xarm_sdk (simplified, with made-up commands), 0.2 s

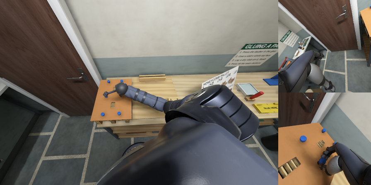R 536 -178 135, 0 -1 -100, 97 -25 0, 17, tips 16 31 124, 24 63 125, 6 62 125, -10 43 56, -22 42 51. L 380 420 299, 0 0 -100, -100 0 0, 96, tips 15 12 123, 21 -106 124, 4 -106 125, -13 -107 122, -28 -104 102. Base. Head -38 55. Camera 107 -44 766, 45 -35 -82, -61 -79 0
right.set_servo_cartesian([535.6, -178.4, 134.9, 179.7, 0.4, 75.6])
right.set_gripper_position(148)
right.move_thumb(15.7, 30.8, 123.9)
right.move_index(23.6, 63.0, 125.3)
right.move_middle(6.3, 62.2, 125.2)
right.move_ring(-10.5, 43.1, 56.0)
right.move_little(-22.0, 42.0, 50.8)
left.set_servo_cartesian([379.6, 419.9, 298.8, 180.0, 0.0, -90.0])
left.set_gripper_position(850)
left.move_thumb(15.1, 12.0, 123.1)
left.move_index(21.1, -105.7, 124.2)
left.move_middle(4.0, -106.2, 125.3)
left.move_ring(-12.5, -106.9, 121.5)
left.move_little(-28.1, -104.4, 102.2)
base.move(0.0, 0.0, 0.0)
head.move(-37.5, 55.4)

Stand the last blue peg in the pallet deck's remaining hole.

right.set_servo_cartesian([534.9, -177.6, 123.8, 179.7, 0.4, 75.5])
right.set_gripper_position(17)
right.move_thumb(17.3, 52.7, 115.8)
right.move_index(21.8, 51.8, 121.8)
right.move_middle(5.8, 51.1, 120.2)
right.move_ring(-10.7, 43.4, 55.9)
right.move_little(-21.3, 41.2, 51.6)
left.set_servo_cartesian([379.6, 419.9, 298.9, 180.0, 0.0, -90.0])
